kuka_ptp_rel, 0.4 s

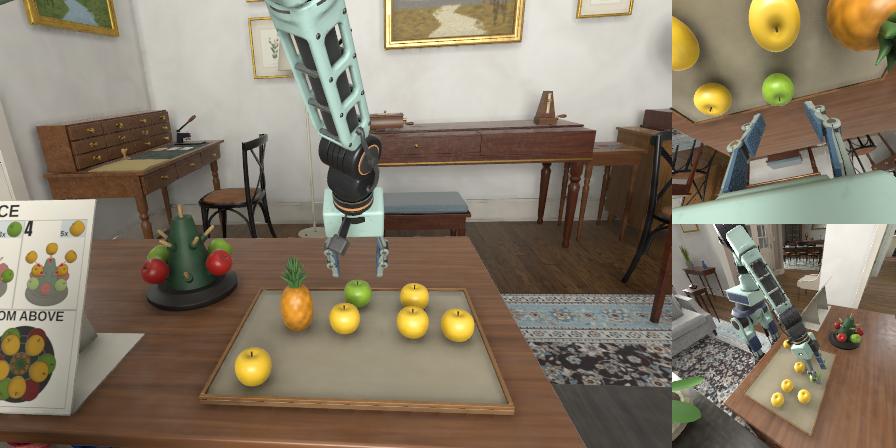R joints 49 60 25 86 -6 13 -39, 641 -288 81, 50 3 -86, -7 100 0, 70. Torso joints 423. Base. Camera -77 -361 417, 93 14 -33, 14 -99 -5

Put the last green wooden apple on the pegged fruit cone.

PTP_REL {A1 2.15, A2 2.73, A3 0.32, A4 2.51, A5 -1.07, A6 -4.22, A7 -1.83}
